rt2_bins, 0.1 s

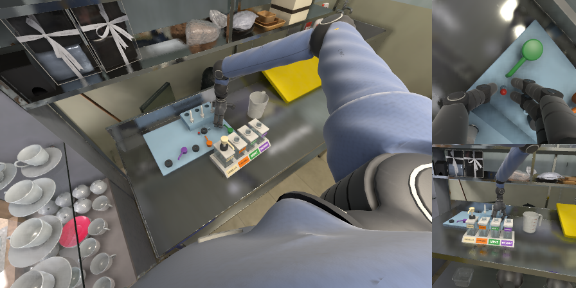R 804 -361 36, 1 0 -100, -77 63 0, 25, tips 0 -25 177, 15 23 178, -15 24 179. Head -24 53. Camera 126 -37 816, 54 -24 -80, -40 -92 0

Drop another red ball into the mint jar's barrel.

0 128 128 128 128 128 128 231 128 128 128 128 128 128 128 128 128 128 128
